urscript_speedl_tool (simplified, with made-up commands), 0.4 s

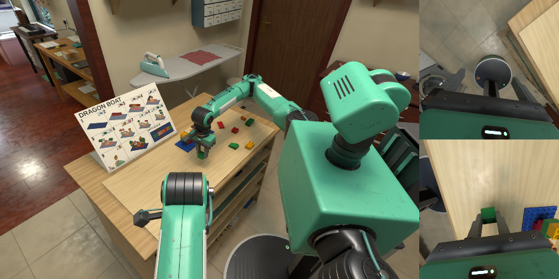R -15 712 734, 1 100 -1, -84 1 55, 31. L -34 539 242, 0 100 0, 0 0 100, 110. Base. Camera 792, 2 65 76, 100 -3 0

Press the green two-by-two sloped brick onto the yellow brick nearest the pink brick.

right: speedl(in_tool([-0.193, 0.115, -0.054, 0.00, 0.01, 0.09]), a=5)
right: rq_move(206)
left: speedl(in_tool([0.000, 0.001, 0.000, 0.00, 0.00, 0.00]), a=5)
left: rq_move(0)
set_base([0.000, 0.000, 0.000])
